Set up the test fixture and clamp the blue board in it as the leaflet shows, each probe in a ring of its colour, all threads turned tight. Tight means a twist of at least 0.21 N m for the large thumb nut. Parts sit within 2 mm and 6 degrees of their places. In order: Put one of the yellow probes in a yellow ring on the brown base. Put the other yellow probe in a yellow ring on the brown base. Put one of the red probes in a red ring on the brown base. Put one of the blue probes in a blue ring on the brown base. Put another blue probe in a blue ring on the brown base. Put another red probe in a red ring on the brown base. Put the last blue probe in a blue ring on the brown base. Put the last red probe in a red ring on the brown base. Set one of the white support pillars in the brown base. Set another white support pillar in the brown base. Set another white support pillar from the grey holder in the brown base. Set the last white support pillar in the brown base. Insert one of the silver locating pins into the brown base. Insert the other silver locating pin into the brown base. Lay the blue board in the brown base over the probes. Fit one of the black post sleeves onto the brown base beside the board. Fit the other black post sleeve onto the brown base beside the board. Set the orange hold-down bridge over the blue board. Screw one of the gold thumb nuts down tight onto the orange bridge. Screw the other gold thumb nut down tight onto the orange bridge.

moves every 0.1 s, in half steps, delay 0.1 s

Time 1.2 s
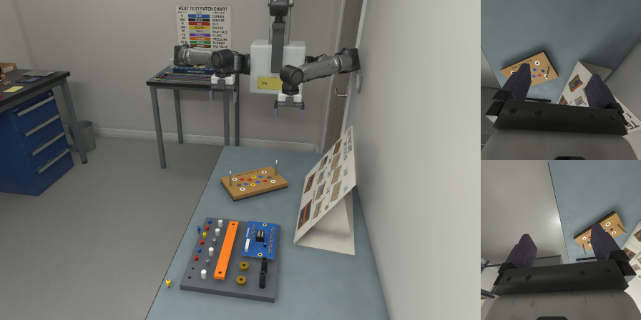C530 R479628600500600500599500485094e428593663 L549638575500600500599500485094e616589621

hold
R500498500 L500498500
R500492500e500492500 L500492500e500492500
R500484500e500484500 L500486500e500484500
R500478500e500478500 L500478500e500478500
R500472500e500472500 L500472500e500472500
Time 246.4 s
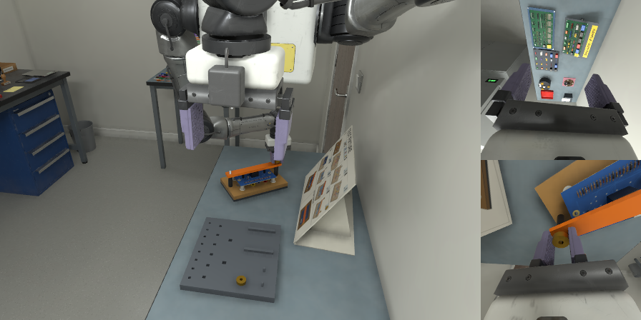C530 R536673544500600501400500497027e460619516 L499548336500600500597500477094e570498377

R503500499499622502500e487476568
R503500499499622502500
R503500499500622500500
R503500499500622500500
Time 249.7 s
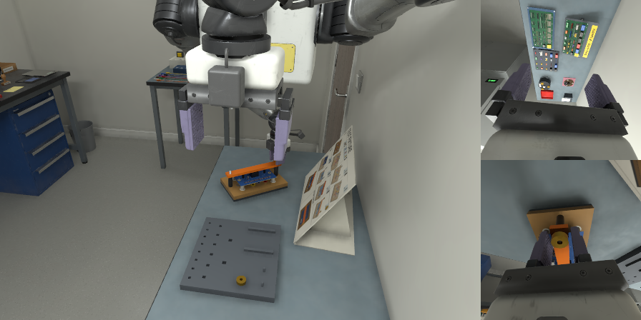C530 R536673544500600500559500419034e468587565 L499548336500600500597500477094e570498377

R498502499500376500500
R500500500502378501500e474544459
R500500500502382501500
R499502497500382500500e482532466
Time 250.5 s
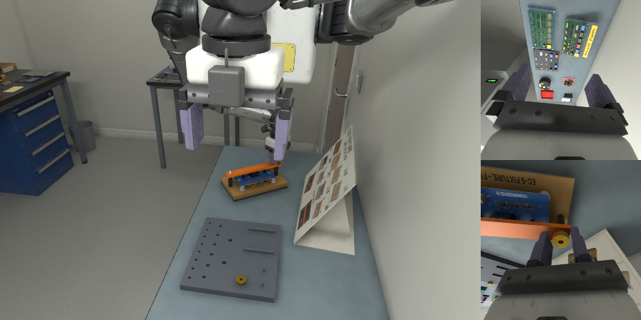C530 R536673545500600500568500574034e458603549 L499548336500600500597500477094e570498377

R501500498500378500500
R500500500500378500500e496536439
R500500500500376500500
R501502498502378501500
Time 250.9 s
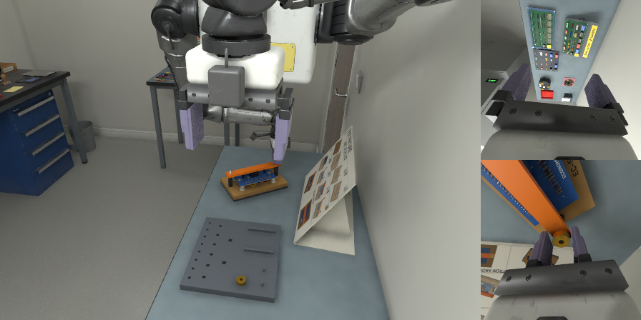C530 R536673544500600500497500600034e456611537 L499548336500600500597500477094e570498376

R502500501502378501500
R502500501500378500500e513526428
R500500500501376498500
R499502497502378501500
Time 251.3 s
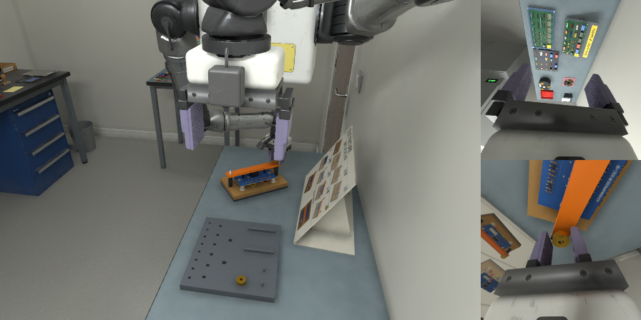C530 R536673545500600500414500551034e458617523 L499548336500600500597500477094e570498377

R500500500502378501500
R502500501501378498500
R500500500501378498500
R501500498500400500500
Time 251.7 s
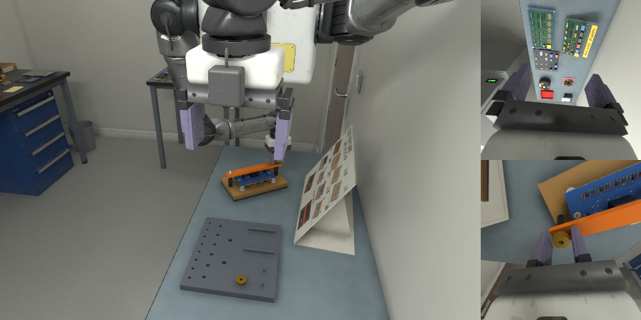C530 R536673545500600500407500464034e463620508 L499548336500600500597500477094e570498377

R501500498500448500500
R499500502502486501500
hold
hold
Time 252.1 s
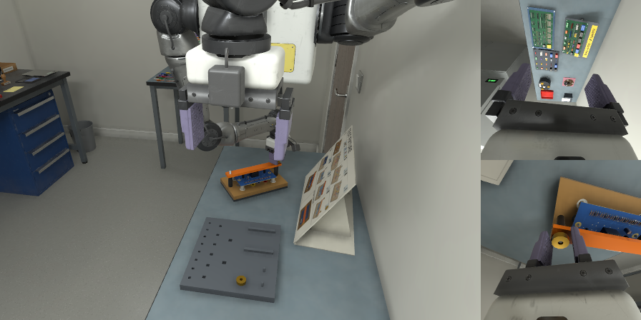C530 R536673545500600500432500426034e467620500 L499548336500600500597500477094e570498377

R501500498500500500482
hold
hold
hold
hold
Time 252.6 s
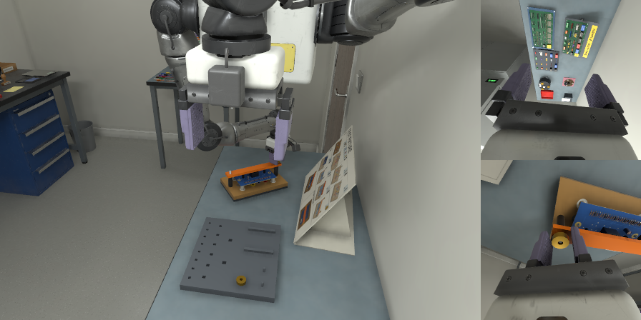C530 R536673544500600501432500426031e467620500 L499548336500600500597500477094e570498377

hold
R500500500500524500500
R500500500500570500500
R500500500500608500500
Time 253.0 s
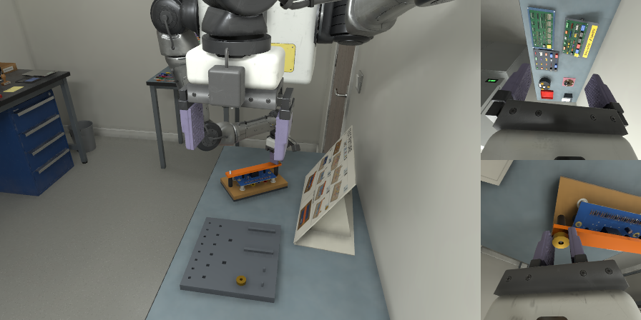C530 R536673544500600501428500430027e467620501 L499548336500600500597500477094e570498377

R500500500500620500500
R500500500499622502500
R500500500499622502500
R502500501500622500500
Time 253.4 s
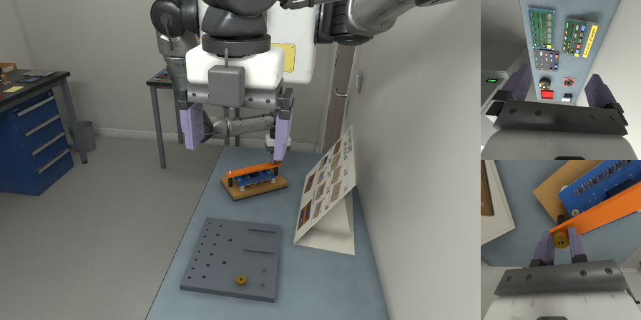C530 R536673544500600500400500494027e460619516 L499548336500600500597500477094e570498377

R502500501500624500500
R503500499500624500500
R503500499500622500500
R503500499502622501500e502470560
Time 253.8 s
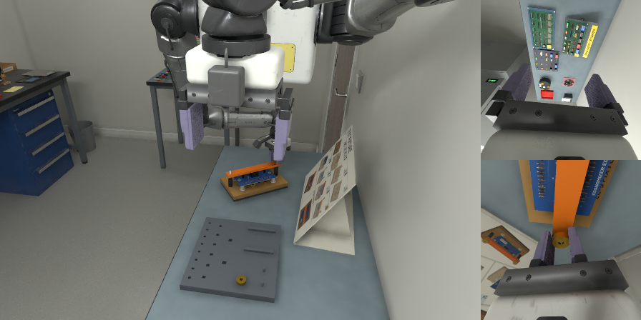C530 R536673544500600500442500582027e456613532 L499548336500600500597500477094e570498377

R503500499500622500500
R503500499500624500500
R504500497500624500500
R504500497500622500500e515464549
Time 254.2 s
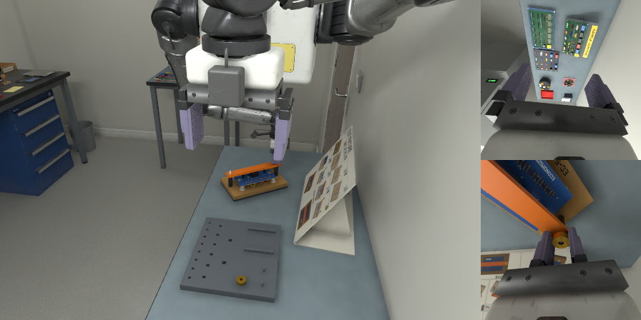C530 R536673545500600500516500599027e457606545 L499548336500600500597500477094e570498377

R504500497500622500500
R502500496500624500500
R502500496500622500500e523462542
R502500496500622500500
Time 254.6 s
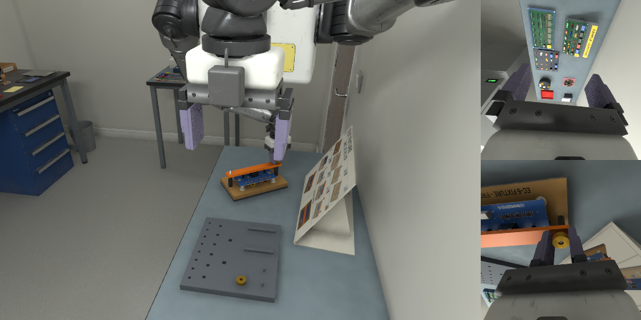C530 R536673545500600500592500539027e460598555 L499548336500600500597500477094e570498377

R502500496500624500500
R502500496499624502500e531458532
R500500496499622502500
R500500496500622500500
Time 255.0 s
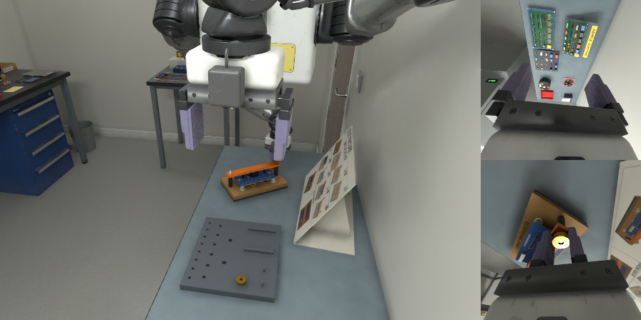C530 R536673545500600500588500453027e466589563 L499548336500600500597500477094e570498377

R500500496500624500500e537458524
R499500497499602502500
R499500497499554502500
hold
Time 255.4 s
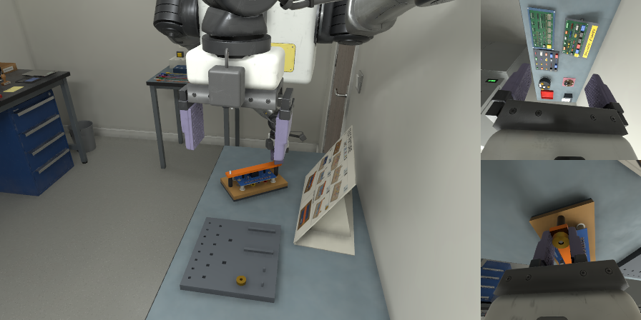C530 R536673545500600500524500403027e473581568 L499548336500600500597500477094e570498376

hold
R498500499500500500500
hold
hold
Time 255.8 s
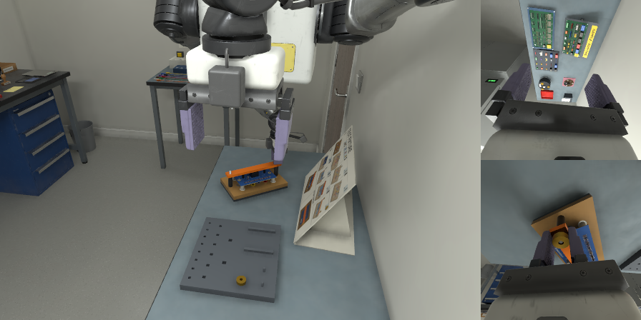C530 R536673545500600500516500401027e474580569 L499548336500600500597500477094e570498376

hold
R498500499500498500510
R498500499500498500507
hold
R500500500
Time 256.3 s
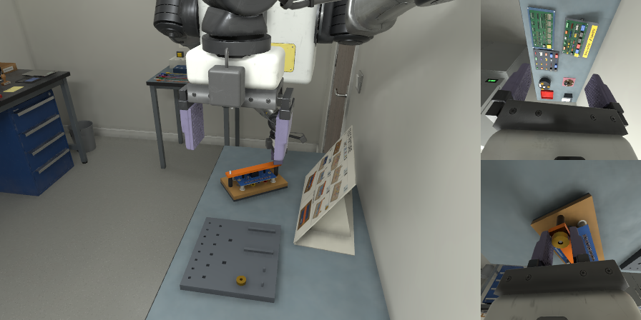C530 R536673544500600500516500401035e474580569 L499548336500600500597500477094e570498377

R504500502500498500500
R502500501500462500500e474530484
R500498500500414500500e456550472
R496500498500386500500
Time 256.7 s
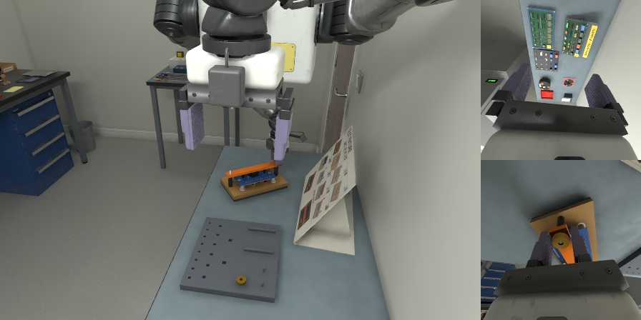C530 R536673545500600500534500406034e472582568 L499548336500600500597500477094e570498376

R502500501503378499500e465546468
R500500500502378501500
R498502499500378500500
R502500501501380498500e473542461
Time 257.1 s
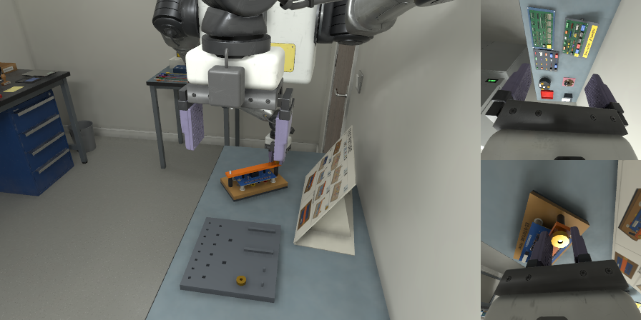C530 R536673544500600500594500466034e464592561 L499548336500600500597500477094e570498376

R500500500500380500500
R498500499500380500500
R500500500502380501500
R500502500502378501500
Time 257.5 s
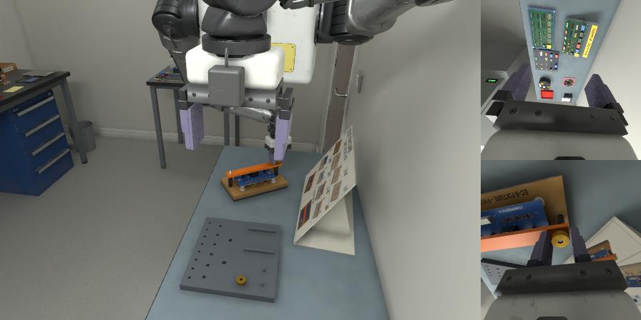C530 R536673545500600500586500551034e459600553 L499548336500600500597500477094e570498376

R501502498501378498500
R500500500501378498500
R500500500500378500500
R502500501500378500500e497534437
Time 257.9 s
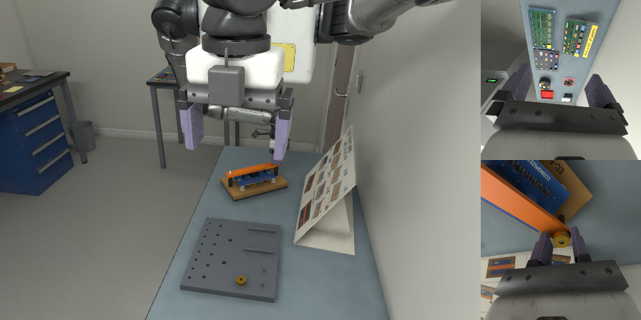C530 R536673544500600500514500599034e456607543 L499548336500600500597500477094e570498377

R500500500500376500500
R499500497500378500500
R502500501502378501500
R500500500502378501500e513526428
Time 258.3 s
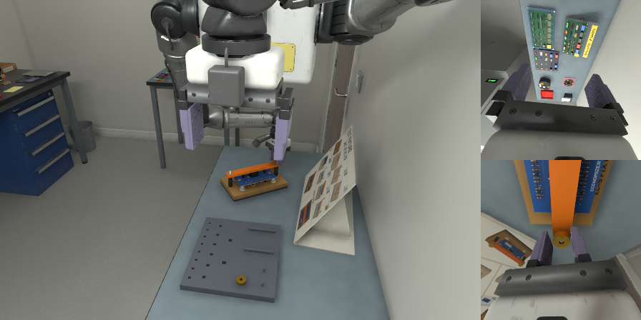C530 R536673544500600500432500573034e457614530 L499548336500600500597500477094e570498376

R501500498501378498500
R501500498501378498500
R500500500500378500500
R500500500500408500500
